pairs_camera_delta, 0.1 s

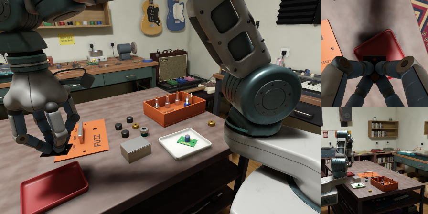R -232 78 402, 3 91 41, -64 33 -69, 12, tips 0 -15 157, 16 0 157, 0 16 157, -15 0 157. Base. Camera 1222, -3 -91 -41

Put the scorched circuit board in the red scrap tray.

position x=-18 y=+50 z=-4 rotation rx=-0.2 ry=+1.7 rz=+1.2 grip=-12 thumb thumb_x=+0 thumb_y=+9 thumb_z=-4 index index_x=-14 index_y=+0 index_z=-7 middle middle_x=+0 middle_y=-14 middle_z=-7 ring ring_x=+14 ring_y=+0 ring_z=-7
